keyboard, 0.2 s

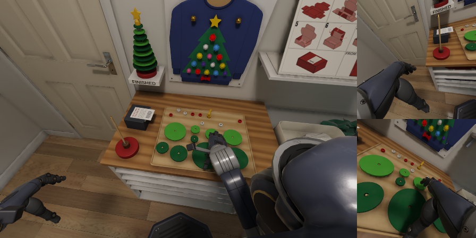R 134 598 311, -9 99 10, 30 -7 95, 96, tips 15 -33 109, 21 126 110, 4 126 112, -13 128 107, -30 122 87. L -363 489 100, 24 97 9, 37 0 -93, 96, tips 15 12 123, 21 -106 124, 4 -106 125, -13 -107 122, -28 -104 102. Base. Head -22 50. Camera 656, 0 77 64, 100 0 0

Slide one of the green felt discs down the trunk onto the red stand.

R> a2 r1 i1 q7 l1
